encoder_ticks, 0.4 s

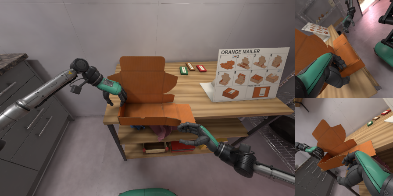R joints -32 75 -13 120 39 27 85, 353 -172 837, 14 96 -23, 99 -14 4, 45, tips 15 17 124, 21 77 126, 4 77 125, -13 77 122, -27 80 109. L joints 62 40 -53 87 -87 79 123, 513 118 875, 1 1 -100, 4 100 1, 31, tips 15 -24 125, 21 -70 125, 4 -71 126, -12 -70 122, -28 -72 109. Torso joints 233. Base. Head -4 38. Camera 142 -6 1286, 70 -5 -72, -7 -100 1
1681,2900,1905,3418,2495,2351,3016,45,15,17,124,21,77,126,4,77,125,-13,77,122,-27,80,109,2758,2502,1447,3041,1056,2948,3450,31,15,-24,125,21,-70,125,4,-71,126,-12,-70,122,-28,-72,109,233,0,0,2048,2003,2481

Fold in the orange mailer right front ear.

1682,2901,1905,3418,2495,2350,3017,45,15,17,125,21,77,126,4,77,125,-13,77,122,-28,80,109,2796,2480,1434,3051,1037,2971,3513,43,15,-20,125,21,-74,125,4,-78,126,-12,-75,122,-28,-77,109,233,0,0,2048,2003,2481
